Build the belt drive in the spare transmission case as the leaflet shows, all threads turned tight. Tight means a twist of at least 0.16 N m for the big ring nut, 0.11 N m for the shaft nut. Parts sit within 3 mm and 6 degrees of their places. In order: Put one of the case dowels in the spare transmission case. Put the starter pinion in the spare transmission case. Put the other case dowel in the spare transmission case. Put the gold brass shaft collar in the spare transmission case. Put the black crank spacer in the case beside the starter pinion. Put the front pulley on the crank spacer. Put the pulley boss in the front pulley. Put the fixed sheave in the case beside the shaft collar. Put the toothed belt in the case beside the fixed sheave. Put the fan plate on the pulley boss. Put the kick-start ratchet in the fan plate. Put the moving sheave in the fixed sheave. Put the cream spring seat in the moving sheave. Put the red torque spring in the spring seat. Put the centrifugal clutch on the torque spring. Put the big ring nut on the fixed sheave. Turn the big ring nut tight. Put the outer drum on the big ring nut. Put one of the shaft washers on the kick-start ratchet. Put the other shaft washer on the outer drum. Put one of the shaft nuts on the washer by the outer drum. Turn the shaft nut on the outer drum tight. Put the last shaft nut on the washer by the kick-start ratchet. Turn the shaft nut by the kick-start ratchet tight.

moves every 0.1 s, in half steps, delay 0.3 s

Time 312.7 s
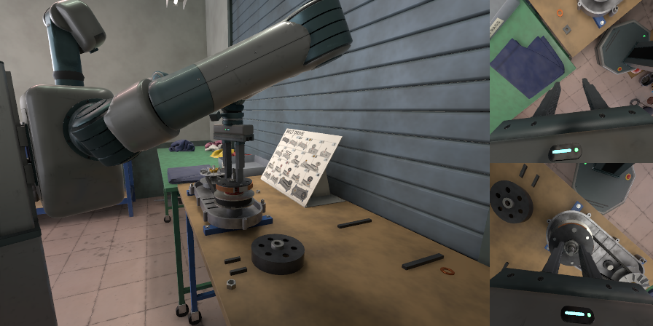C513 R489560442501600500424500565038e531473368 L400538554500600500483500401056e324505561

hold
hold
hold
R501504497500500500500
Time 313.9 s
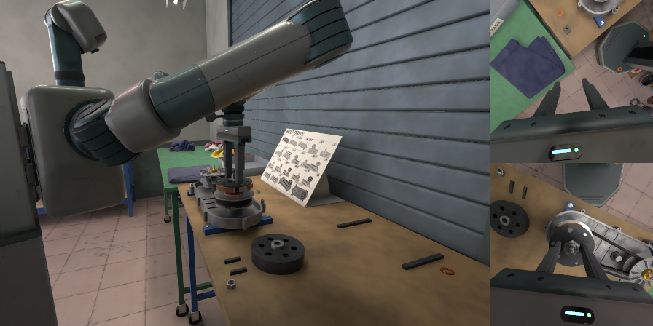C513 R489561441500600500442500581052e531472368 L401538554500600500483500401056e324505561

R500444496
R500410496
R504396488e478456483
R520422460501506502500e485478456
R539466429499510503497e496510425
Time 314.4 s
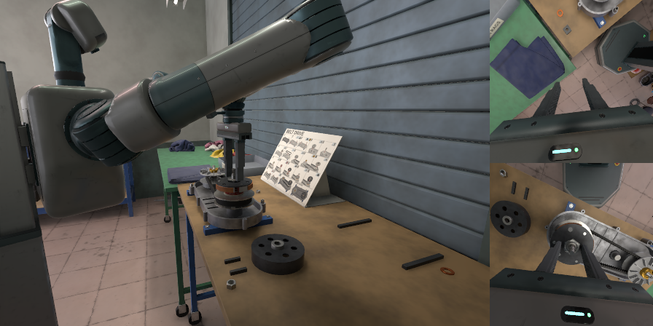C513 R489557441500600500442500581052e530471367 L401538554500600500483500401056e324505561

R552516405499514503500
R557548395498514501500
R557562395499516498500
R556568393499516498500
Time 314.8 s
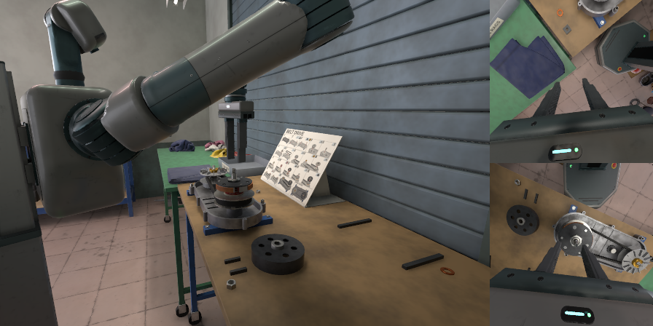C513 R492543436500600501444499583049e527467356 L400538554500600500483500401056e324505561

R556568393499516498500e491582400
R556568393499514498497e483584400
R557568395499514498500e476586402
R556570396500514500500e467590408
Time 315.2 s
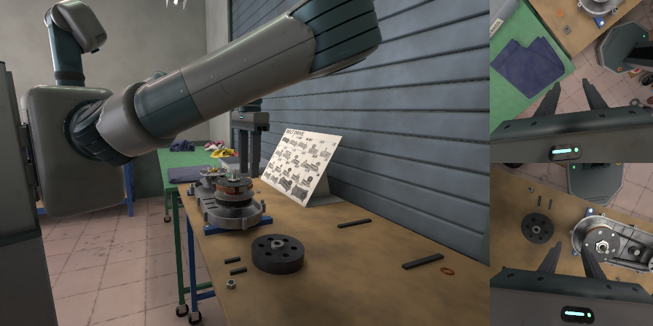C513 R502552419499600500452499588049e528481335 L401538554500600500483500401056e324505561

R553576402498514501500
R546580414499512498500
R532578441499508498500
R517570466
